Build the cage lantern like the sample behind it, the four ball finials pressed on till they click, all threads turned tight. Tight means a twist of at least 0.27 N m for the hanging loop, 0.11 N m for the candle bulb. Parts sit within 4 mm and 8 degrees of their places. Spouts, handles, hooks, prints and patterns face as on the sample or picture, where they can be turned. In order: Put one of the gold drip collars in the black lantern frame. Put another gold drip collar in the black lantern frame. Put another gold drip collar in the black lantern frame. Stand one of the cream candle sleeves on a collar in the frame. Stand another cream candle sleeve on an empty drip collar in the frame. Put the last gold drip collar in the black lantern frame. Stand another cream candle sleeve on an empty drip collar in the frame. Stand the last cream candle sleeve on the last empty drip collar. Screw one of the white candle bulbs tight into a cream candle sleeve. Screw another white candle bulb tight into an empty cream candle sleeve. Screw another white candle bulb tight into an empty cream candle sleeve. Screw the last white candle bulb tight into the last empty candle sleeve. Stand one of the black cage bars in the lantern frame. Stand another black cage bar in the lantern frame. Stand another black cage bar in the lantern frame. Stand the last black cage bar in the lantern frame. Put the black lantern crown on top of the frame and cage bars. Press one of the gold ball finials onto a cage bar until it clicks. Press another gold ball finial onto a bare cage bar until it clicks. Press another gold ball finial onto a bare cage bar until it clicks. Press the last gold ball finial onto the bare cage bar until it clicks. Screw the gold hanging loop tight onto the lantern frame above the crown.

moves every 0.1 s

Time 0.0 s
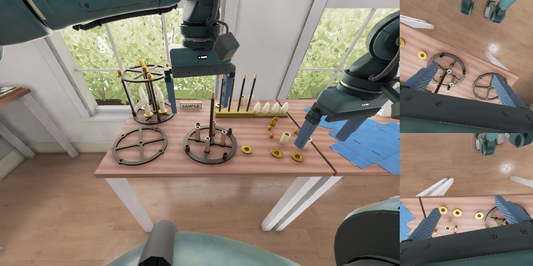C541 R575566311500600501402500479110e630535265 L502551323500600500402500479110e437507286

R500500500500500500460 L500500500500500500460
R501499503499505500460 L490500498499495500460
R502496507498512500462 L475499496498488499463
R502495510497517499500 L465499495497483499500
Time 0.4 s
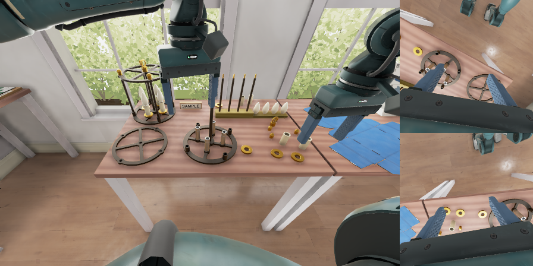C541 R576566312500600499401500487088e629533266 L497551322501600499404500471087e432507285

R503494511496518499500e496493509 L462499495496482499500
R504495511496518500500e495495510 L463499494496482499500
R503495511496518500500e496498510 L463499494497482498500
R502494511497518500500e496495508 L464499494497482498500
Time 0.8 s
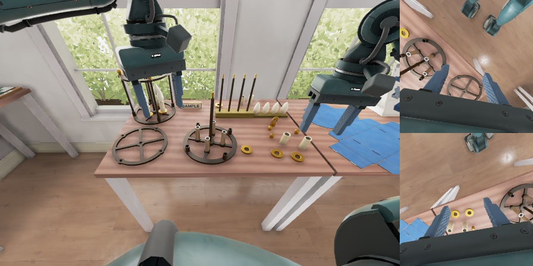C541 R577563317499600493401500514068e628531270 L481550319504600495416501446068e417507281

R503495511497519501500 L463499495497482498500
R503495511497519501500 L463499495497482498500
R503495511497518501500 L463499494497482497500
R502494511497518501500 L464499495497482497500e471502480
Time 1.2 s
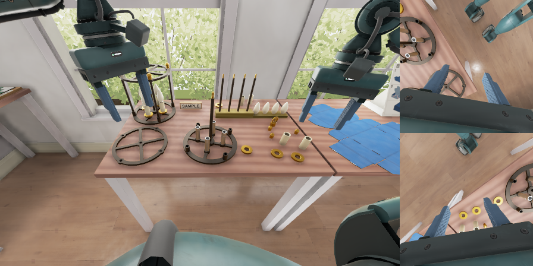C541 R579561322494599489410500543068e626528272 L463550317511599492436501423068e403509274

R502494511497518502500 L464499495497482498500
R503495512497518502500 L464498495498482498500
R503495512497518502500 L464499495498482497500
R502494512498518502500 L464499496498482496500
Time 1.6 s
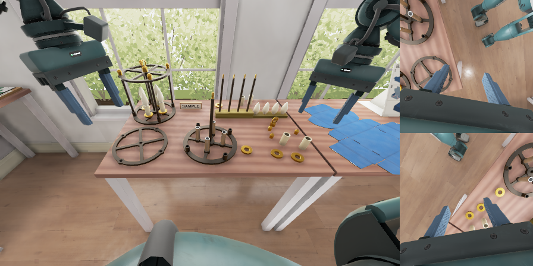C541 R580558327488598486425500566068e625526274 L448550314517598493459500409068e391511264

R502494512498518502500 L464499496498482497500
R502495512498518502500 L463498496499482497500e480506475
R502495512498518503500 L464499496499482497500e481506474
R502495512498519503500 L463499496500482497500e482508474
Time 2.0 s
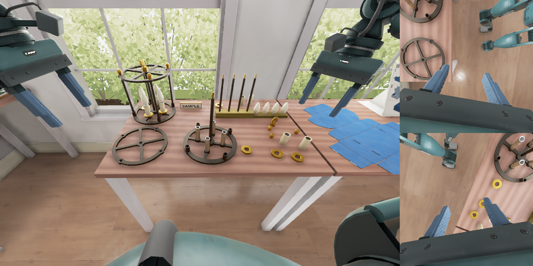C541 R581556331481597487443500582068e624525276 L434549313523597496482500402068e382514254

R502494512498518503500e498495501 L464499496500483497500
R502494512499518503500e498495501 L464499496500482496500
R502494513499518503500e499497500 L464498496500482496500
R502495512499518503500e499498501 L463498496500482497500
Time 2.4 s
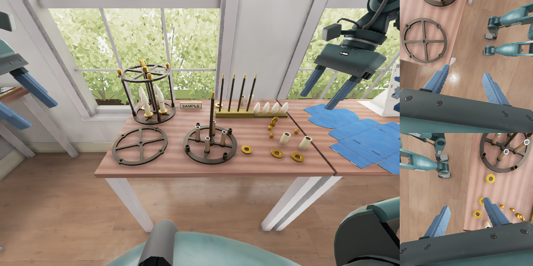C541 R581553337472596491470500595068e623523276 L416548311529596504512500401068e375519243

R503495513499519504500 L463499497500482497500
R503494513500518504500 L463499497501482497500
R503494514500518504500 L463499497501482497500
R502494513500518503500 L463499497501482496500
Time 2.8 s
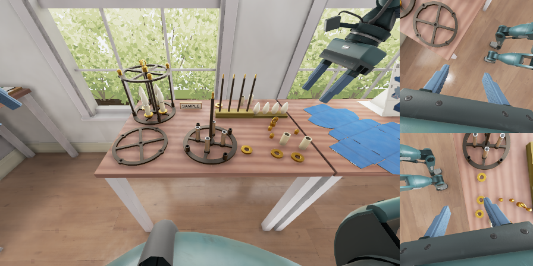C541 R583551342466594498494500600068e623523276 L402548310531594512535500406068e371523234

R502495513501518503500 L463499497501482497500
R502494514501518503500 L463499497502482497500
R503494514501518504500 L463498497502482497500
R503494514501518504500 L462498497502482497500
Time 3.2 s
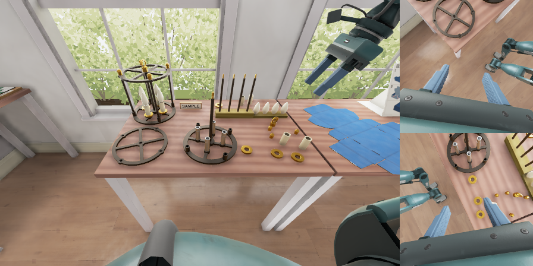C541 R584548349462592509524500597068e623523276 L384547308531592524562500421068e369528227

R503495513501518503500 L463499497502482498500
R502496510501514502500 L472499498502487499500
R501498505 L487500499501494499500
L498500501
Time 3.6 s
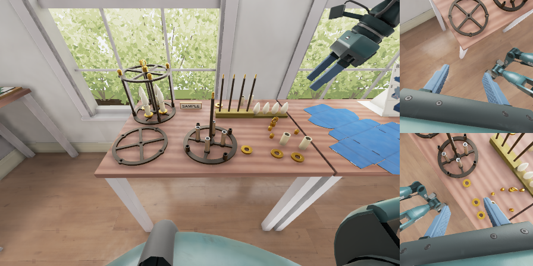C541 R584547352461591516539500592068e623523276 L374547307529591531573499432068e368530224

hold
L500500500
hold
R499503500
R493514503500501499500
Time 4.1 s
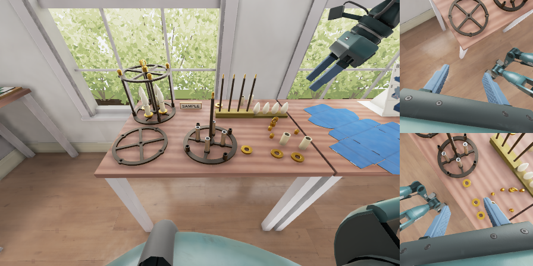C541 R584548352461591516539500592068e623524276 L374547308529591531573500432068e368530224

R487527507499501497500
R483538509497501494500
R480544510497501493500e492503516
R479547509497501493500e492506516
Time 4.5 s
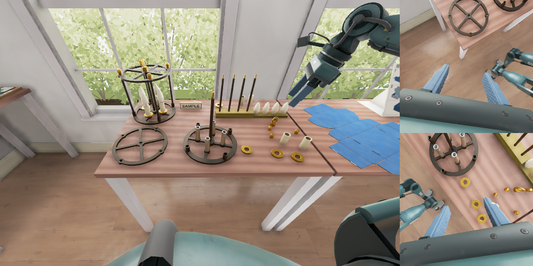C541 R576565356470594513541500591068e621525280 L374547307529591531573500432068e368530224

R479548508498500495500
R480548506499501497500
R480548505499501498500
R480548505500501499500
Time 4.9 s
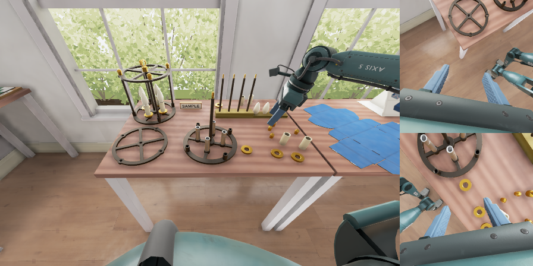C541 R568585359475596511542500591068e618527287 L374547307529591531573500432068e368530224

R480547506500502500500
R480548506500503500500
R480548506500503500500
R481548506500503500500
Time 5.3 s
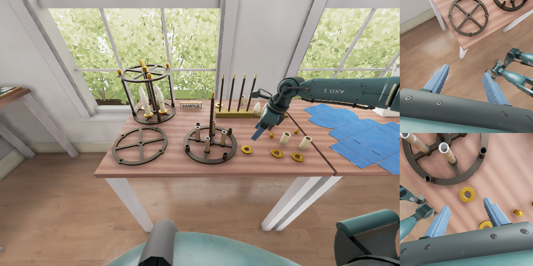C541 R559606362476596512546500589068e612532295 L374547307529591531573500432068e368530224

R484546505500503499500
R491539503
R496529501500502499500
R499515501
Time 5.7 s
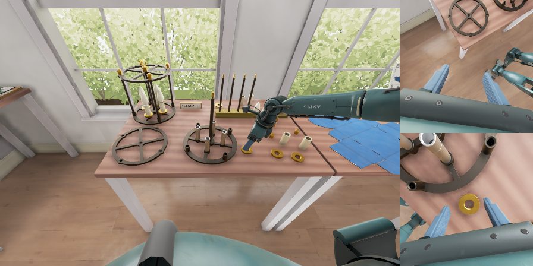C541 R555621363478597512549500587068e607537301 L374547307529591531573500432068e368530224

hold
L500500500
hold
R501502500
R502511500
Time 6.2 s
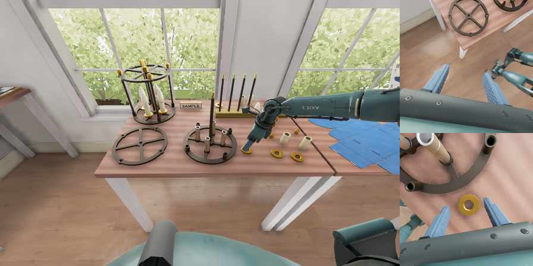C541 R555622364478597513549500587068e606538301 L374547308529591531573500432068e368530224

R503519500e501514500
R502520500 Le501497497
R502517500
R500510500501499501500
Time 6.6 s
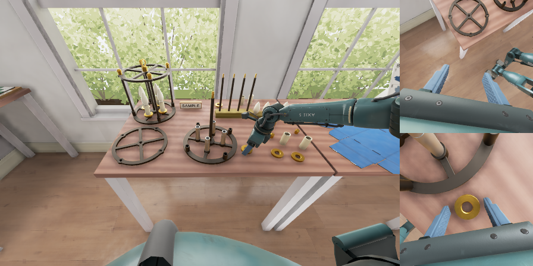C541 R556629364478597512549500587068e606542302 L374547308529591531573500432068e368528223

R500504500
R500500501500500500500
hold
hold
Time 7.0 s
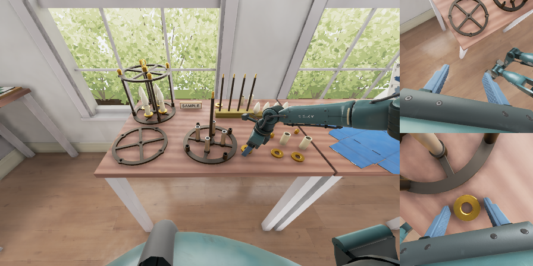C541 R556630364477597513548500587068e606543302 L374547308529591531573500432068e368528223

R500500500500500500479
hold
hold
hold
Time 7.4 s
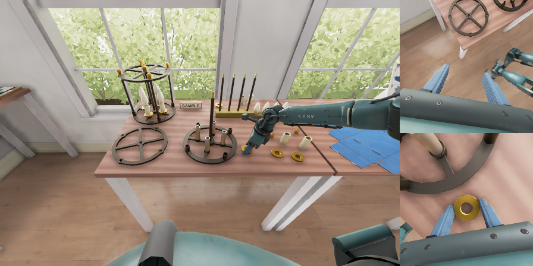C541 R556630364477597513548500587051e606543302 L374547308529591531573500432068e368528223

hold
hold
R500500500500500500495
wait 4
R499485500500503500500
R497469500500507500500
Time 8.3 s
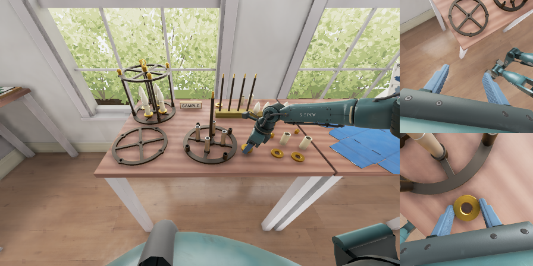C541 R556628364477597513550500587051e606542301 L374547308529591531573500432068e368528223

R488458502500512500500
R478457503500517500500
R469460506500518500500
R463465509500518500500
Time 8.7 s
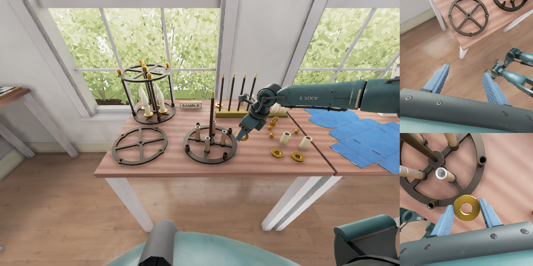C541 R546608366481596519570500571051e605534302 L374547308529591531573500432068e368528223

R459473513500519500500e468480519
R459481515500518500500
R468497512500513500500
R479510508500509500500
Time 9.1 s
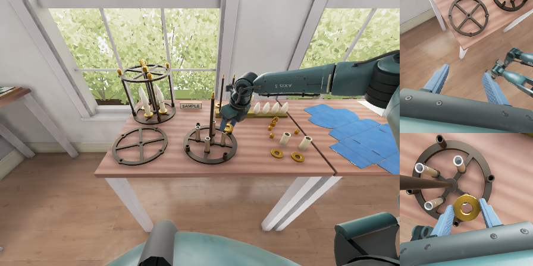C541 R531604371486597522584500554051e591528310 L374547308529591531573500432068e369529223

R491511504
hold
hold
hold
R500504501
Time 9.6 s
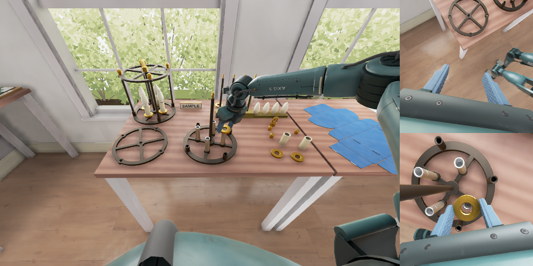C541 R529606372487597522586500552051e588529311 L374547308529591531573500432068e368529223

R500509502500500501500
R500513501
R500515500
R500520500
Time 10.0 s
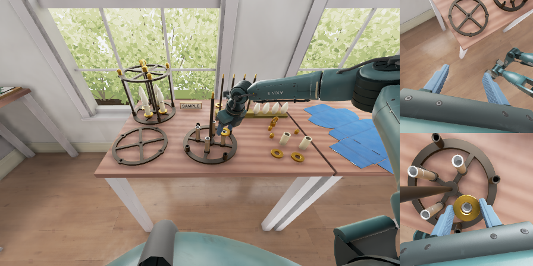C541 R529611372486597522586500552051e588532312 L374547308529591531573500432068e368529223

R500525500
R500528499
R500527500
R500521500
